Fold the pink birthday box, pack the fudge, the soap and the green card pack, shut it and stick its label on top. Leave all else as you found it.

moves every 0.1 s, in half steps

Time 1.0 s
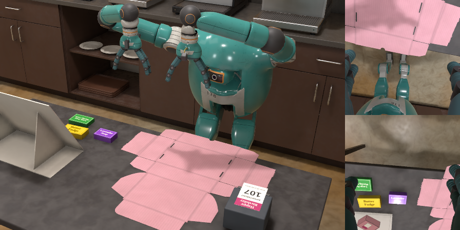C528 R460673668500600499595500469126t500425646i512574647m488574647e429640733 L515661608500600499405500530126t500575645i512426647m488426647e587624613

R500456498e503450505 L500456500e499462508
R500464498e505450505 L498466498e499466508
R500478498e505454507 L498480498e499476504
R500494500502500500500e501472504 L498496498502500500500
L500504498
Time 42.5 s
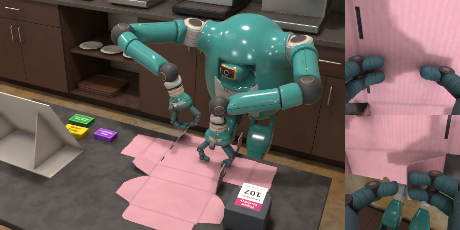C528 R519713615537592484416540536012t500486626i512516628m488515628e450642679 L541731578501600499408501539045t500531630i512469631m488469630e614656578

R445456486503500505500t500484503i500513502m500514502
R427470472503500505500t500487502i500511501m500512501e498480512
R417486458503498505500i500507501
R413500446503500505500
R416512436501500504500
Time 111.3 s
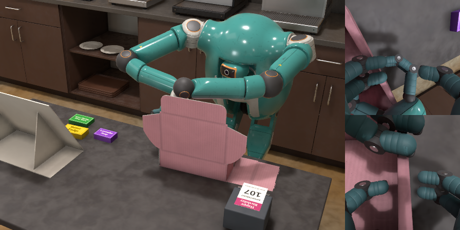C528 R500724596475571434407502537036t500473629i512527631m488526630e454671675 L490709597467590528432457559040t500529629i512472631m488472631e584656591

Rt500499500 L500514498
L501508496
L503500496i500490502
L503490496i500493501m500493502
L503482496i500496501m500496501
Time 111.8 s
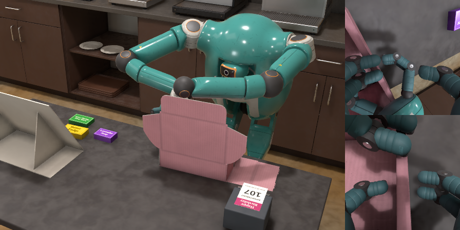C528 R500724595475571434407502537037t500473629i512527631m488526630e454671675 L490707596467589530433455559049t500529629i512463634m488464635e584656590

L500476498i500504499m500502499
L500484500i500509497m500508497
Li500509497m500508496
Li500506498
hold
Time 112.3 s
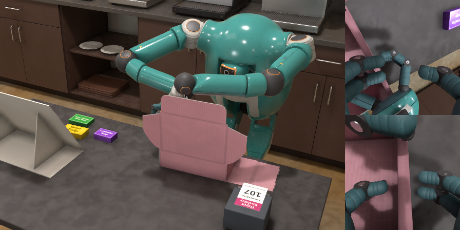C528 R500724595475571434407502537037t500473629i512527631m488526630e454670675 L491704596466589530433454559042t500529629i512471631m488471631e585654590

hold
Lm500501500
hold
hold
Rt500499500 L500502502
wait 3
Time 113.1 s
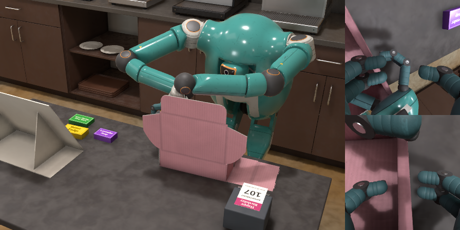C528 R500724595475571434407502537038t500472629i512527631m488526630e454670675 L491704597466589530433454559041t500529629i512472631m488472631e585654590

R500500498t500505500i500495500m500495500 L501486496
R502496500498498502500 L507470495498498500500t500502500i500499500m500498500
Rt500505500i500495500m500495500 L530466486496496499500
R502500500i500495500m500495500 L560474474496494497500
Rt500502500i500495500m500495500 L583482465497492495500
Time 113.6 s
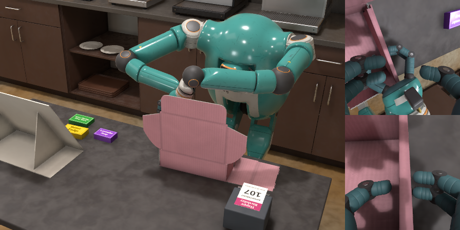C528 R500724595475570433407502536026t500477630i512520630m488520630e454670675 L499697592466590527430457557043t500531629i512471631m488471631e592651586

Rt500502500i500495500m500495500 L594488460495492495500
Rt500503500i500495500m500495500 L598492459495492495500e595482469
Rt500504500i500495500m500495500 L598492459495490495500
Rt500504500i500495500m500495500 L598496461495490493500
Rt500504500i500495500m500495500 L598500461495490493500
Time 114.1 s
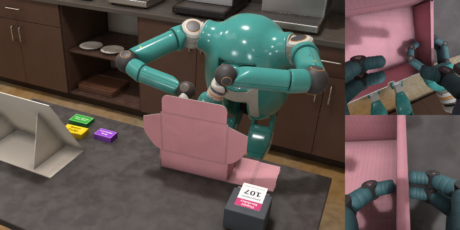C528 R500724595475570433407502536014t500482630i512513631m488513631e454670675 L526695581468593518424463553044t500531629i512471631m488470631e617646578

Rt500504500i500495500m500495500 L598506461495488491500
Rt500504500i500495500m500495500 L598512463498484488500
R500504500t500504500i500495500m500495500 L596514463498484488500
R500506500t500502499i500498499m500498499 L596514463498484488500
R500506500t500506495i500495496m500495496 L598516463498484488500
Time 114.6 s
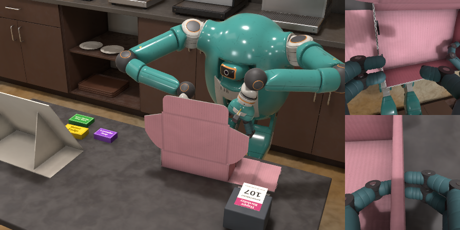C528 R500724595475570433407502536006t500486630i512509631m488509631e454671675 L553698570475596511413473542044t500531629i512471631m488470631e640645578

Rt500511492i500491494m500491494 L598518463496484487500
Rt500512492i500490494m500490494 L596526463495488489500e566490517
Rt500513492i500489494m500489494 L589536466497492492500e560496518
L585548467499496494500e558504520
L581554469499500494500
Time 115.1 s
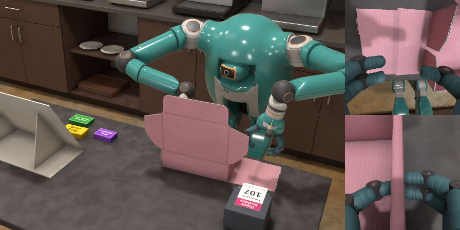C528 R500724595475570433407502536004t500487629i512508630m488508630e454671675 L578707561482598506408481535044t500531629i512471631m488470631e658644583

L570550473
L553538479
L528520488498500498500
L509506495
hold
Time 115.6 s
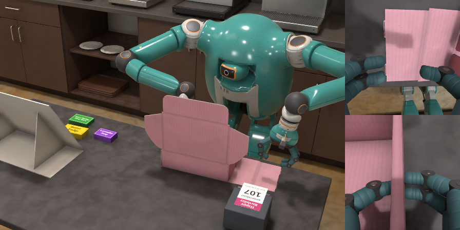C528 R500724595475570433407502536004t500487629i512508630m488508630e454671675 L588714557484599506408483536044t500531629i512471631m488470631e665645586

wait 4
L498498500
hold
L500500500
hold
L502504500
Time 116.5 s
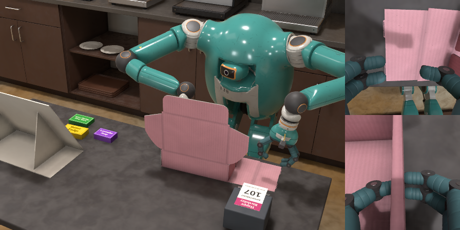C528 R500724595475570433407502536004t500487629i512508630m488508630e454671675 L588714557484599506408483536044t500531629i512471631m488470631e664645586

L506520497500500498500
L513540496501500496500
L513552496501500496500
L509554495498500498500
L504546499
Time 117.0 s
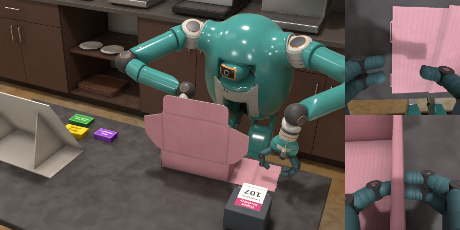C528 R500724595475570433407502536004t500487629i512508630m488508630e454671675 L591725556487599505408486536044t500531629i512471631m488470631e664649585

L502534500
L500522500
L498516500
L498512500
L496512501
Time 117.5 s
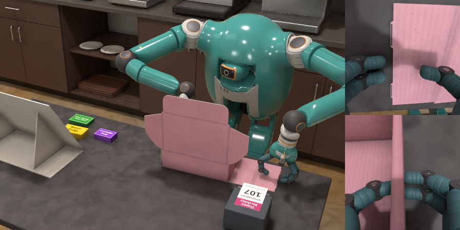C528 R500724595475570433407502536004t500487629i512508630m488508630e454671675 L590731556486599505408485536044t500531629i512471631m488470631e663652585

L492508503
L489504505
L487504506i500499500
L485504506
L483504506
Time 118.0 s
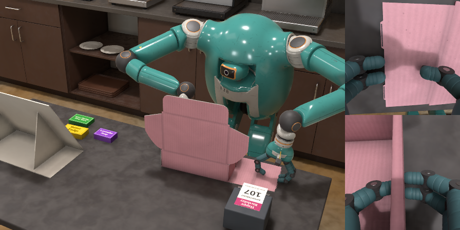C528 R500724595475570433407502536004t500487629i512508630m488508630e454671675 L587731557487599505408486536045t500531629i512470630m488470630e662653584

L485502506
L487498506m500501501
L489492505
L491484505i500503500m500503500
L492478503m500505499
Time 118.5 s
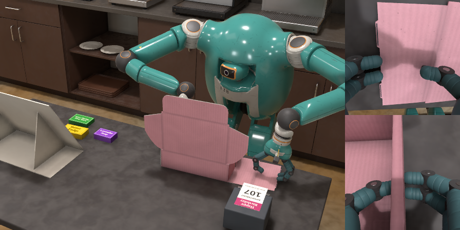C528 R500724595475570433407502536004t500487629i512508630m488508630e454671676 L586729558487599505408486536048t500531629i512467631m488467632e661653584

L489472505i500505499e494482497
L487468506i500506499m500506499
L483462508502500502500m500507499
L477460509503500505500i500507498m500508498
L468460512505500509500i500507498
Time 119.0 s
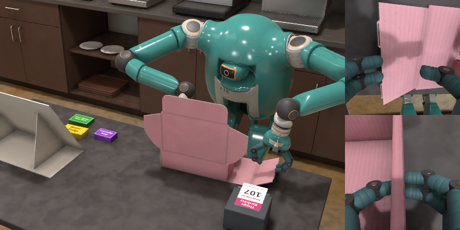C528 R499724595475570433407501536004t500487629i512508630m488508630e453671676 L583719559485599506408484535047t500531629i512468631m488468631e660648584

L461464517504502513500i500507498m500508498
Rt500512493m500488493 L455470520506502517500i500507498m500508498
L451478522507500519500
L449492521509500519500i500505500m500506500
L455506518508500517500t500502500i500499501m500501501
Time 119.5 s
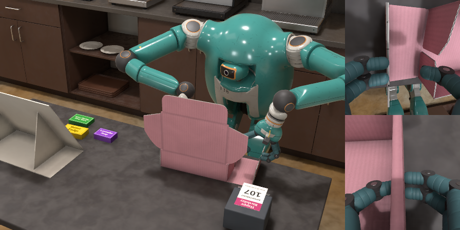C528 R499724595475570433407502536004t500487629i512508630m488508630e453671676 L573712563473596511411471534039t500531629i512476628m488475628e659648583

L474524511498498514500i500496503m500497503
L495540503488496511500t500501500i500493504m500494504
L508554497485494508500i500490505m500491506
L506548497485494508500i500495501m500492503
L504538499m500495501
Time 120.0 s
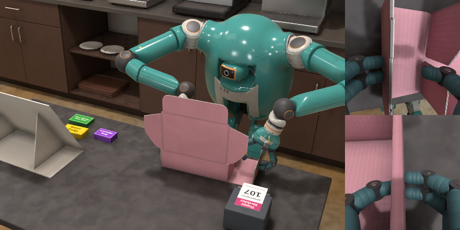C528 R500724595475570433407502536004t500487629i512508630m488508630e453671676 L571722564464593500412466534047t500533629i512469631m488468632e662652584

L500532500
L498520500
hold
Li500501499
Lm500501499
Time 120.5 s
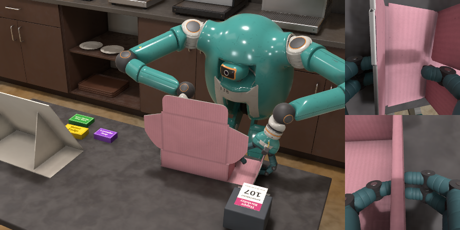C528 R500724595475570433407502536004t500487629i512508630m488508630e454671676 L571726564464593500412466534049t500533629i512467631m488466632e662654584

L500502500
L500512500i500502500m500502499
L500518500i500502500
L498506500
L498488502m500502500
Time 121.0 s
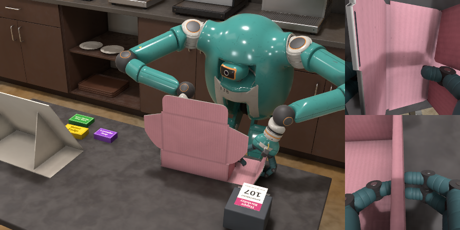C528 R500724595475570433407502536004t500487629i512508630m488508630e454671676 L571727564464593500412466534049t500533629i512467630m488467631e662655584

L494474503i500502500
L490468503e496480497
L485462504m500502499
L483462506m500503499
L481464507i500503500
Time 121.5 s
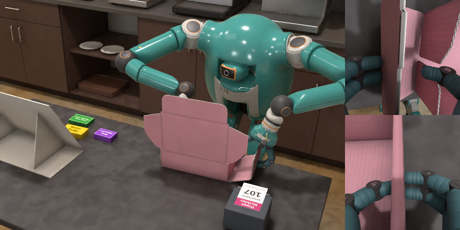C528 R500724595475570433407502536004t500487629i512508630m488508630e453671676 L568718565464593500412466534048t500533629i512468631m488467631e661651584

L479466509
L472466510500500502500m500504499
L466464514
L460464515502500502500i500501500
L455468516501500504500
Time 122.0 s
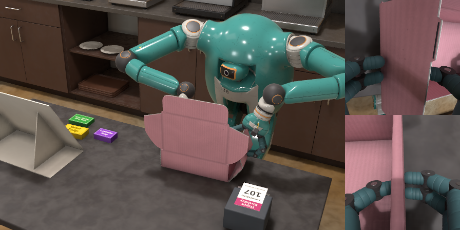C528 R500724595475570433407502536004t500487629i512508630m488508630e454671676 L560709568462593500413464534047t500533629i512470631m488468630e656648582

L455474518i500499500m500504499
L453480520502500502500
L449488517502500502500m500503500
L449496517i500499500
L451504520
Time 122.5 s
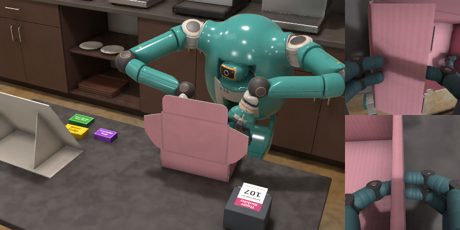C528 R499724595475570433407501536004t500487629i512509630m488508630e454671675 L547705573461592501413463533049t500533630i512469631m488467630e646649579

L449508519m500502501e455504492
L453518518e458508494
L468520512e472510496
L498502502501500504500
L526478489503500508500
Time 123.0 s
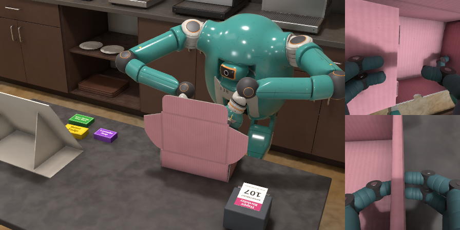C528 R500724595475570433407502536004t500487629i512508630m488508630e454671675 L540706576459591502414461533046t500533629i512469631m488471630e638650577

L549460478504498515500m500499501
L562456474505498519500m500498501
L574460472503498521500m500498501
L581470469499494522500m500498501
L587478467493490523500m500498500
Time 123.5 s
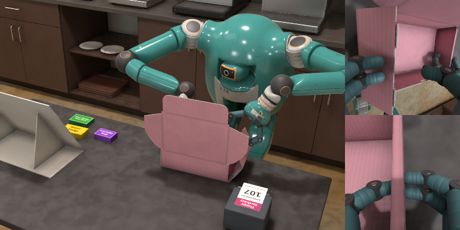C528 R500724595475570433407502536004t500487629i512508630m488508630e454671675 L558696568443582500421446530047t500533629i512469631m488469631e662647584

L591488468489488525500
L594504474487486524500m500500499
L593518480487486522500
L581522487489486519500
L562520490492488513500
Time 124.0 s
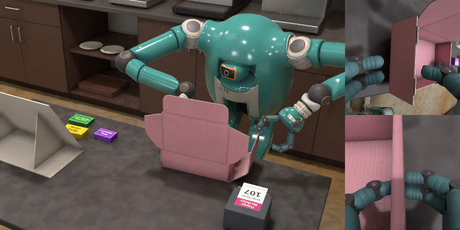C528 R500724595475570433407502536004t500487629i512508630m488508630e454671675 L582698562429568483430434527047t500533629i512469631m488468630e687637603

L535512495495494507500
hold
L500502498
hold
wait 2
L498500500
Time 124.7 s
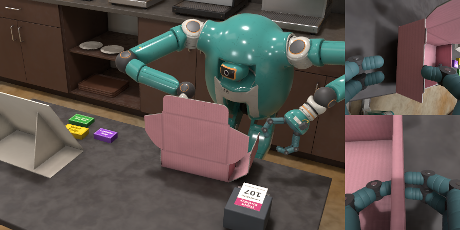C528 R500724595475570433407502536004t500487629i512508630m488508630e454671675 L585699562428567481431433527047t500533629i512469631m488468630e689635607

hold
Le504512501
hold
Le504518501
L498500500e506522501
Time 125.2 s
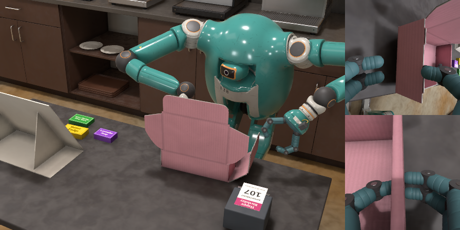C528 R500724595475570433407502536004t500487629i512508630m488508630e454671675 L585699562428567481431433527047t500533629i512469631m488468630e690637607

L500502502e504522501
Le504526501
Le508532503
Le508536503
Le506546501
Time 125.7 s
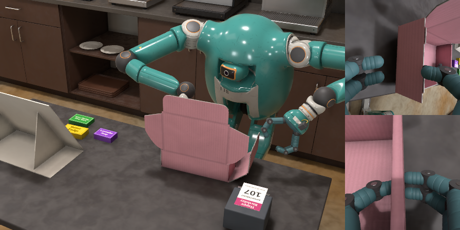C528 R500724595475570433407502536004t500487629i512508630m488508630e454671675 L585699562428567481431433526047t500533629i512469631m488468630e692645607

Le506558503
Le505564505
Le501568504
Le497570504
hold
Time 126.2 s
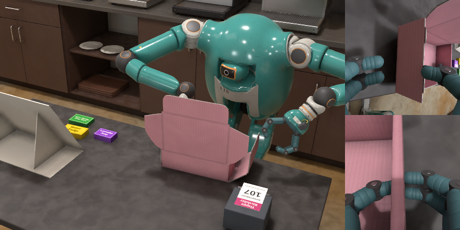C528 R500724595475570433407502536004t500487629i512508630m488508630e454671675 L585700562428567481431433526047t500533629i512469631m488468630e693663609

hold
hold
L491524509501500508500
L481548518504496517500
L475560519499490520500e504572527
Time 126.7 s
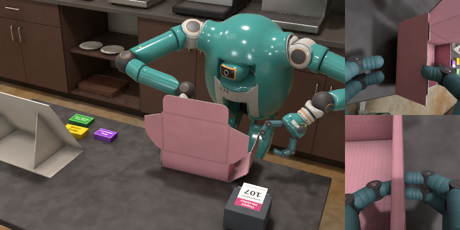C528 R500724595475570433407502536004t500487629i512508630m488508630e454671675 L583704564424563481435428525047t500533629i512469631m488468630e693669610

L472556516493486521500
L468542516494488513500
L464528515497494506500
L458518514
L458516514
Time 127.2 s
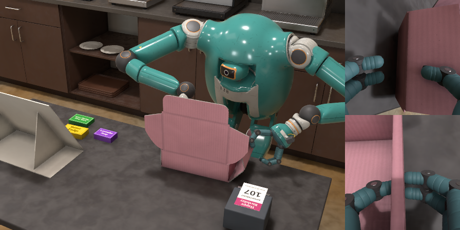C528 R500724595475570433407502536004t500487629i512508630m488508630e454671675 L573715568420553473441423522047t500533629i512469631m488468630e689686614

L460512515498498498500
L459510517499500496500
L461504517496500487500
L462496515493500479500
Rt500511494i500488493m500488492 L462490515492500473500
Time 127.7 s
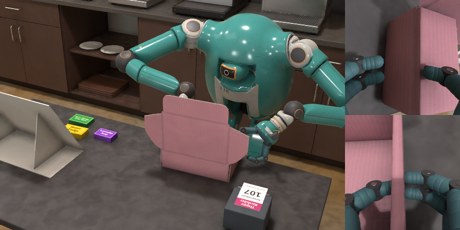C528 R500724595475570433407502536004t500487629i512508630m488508630e454671675 L562715572424558470435428525048t500534629i512469631m488468630e678695608

L460488515488500468500t500497501i500502500m500502500
L457494516485498462500t500498501i500503500m500503500
L458498514484498457500t500499501i500502500m500502500
L470504510486500458500
L481512505487500462500t500500501m500501500
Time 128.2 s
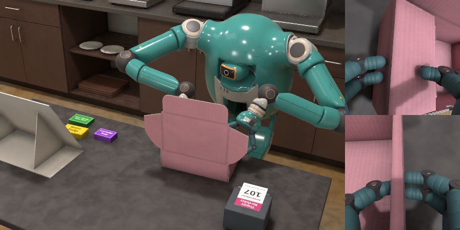C528 R500724595475570433407502536004t500487629i512508630m488508630e454671675 L553713576448576461415459532045t500530629i512471631m488467631e654693593

L490518503488500466500t500496500i500503499m500505499
L496520499488500468500t500492498i500506498m500509498
L500522500488500468500t500488496i500511497m500513497
L500522500486500470500t500488495i500512496m500513496e452478479
L498520502484500472500t500491497i500512497m500512497e457468478
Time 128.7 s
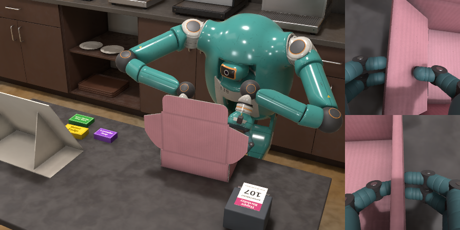C528 R500724595475570433407501536004t500487629i512508630m488508630e454671675 L553717575473582450407491535030t500521626i512475629m488473628e639688586

L498520502483500474500t500494499i500511497e458466480
L499522504483500474500i500511498m500509499e456468484
L500524502482502471500t500496500i500511498m500508499e454470486
L500522502482502471500t500496500i500512497m500508499e449470487
L500520502482502471500t500496500i500513497m500508499e449470489
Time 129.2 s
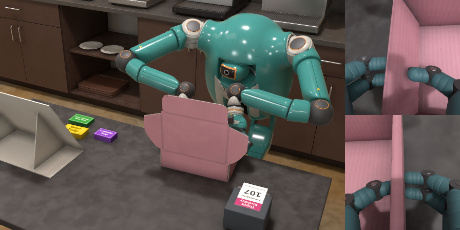C528 R499724595475570433407501536004t500487629i512508630m488508630e454671676 L555719574493576435408521534019t500515625i512478628m488480628e627678582

L502520502483504474500t500496500i500514496e452472494
L502522500487504480500e464474495
L504520501496502499500i500515494e495470491
L504516501507502521500t500496500i500513496m500507498e528464488
L506516499512502532500t500494499i500514495m500508497e548460488
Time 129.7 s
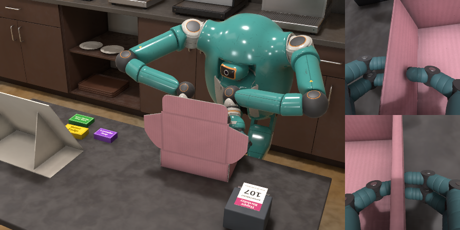C528 R499724595475570433407502536004t500487629i512508630m488508630e454671676 L556720574498569427411531532016t500513624i512478629m488482628e623668579

L506514499512502534500e552464491
L506512499512502534500e559480498
L506512499512502532500t500493498i500510497m500508498e562498502
L504510499507502521500
Lt500491496i500508498m500508498
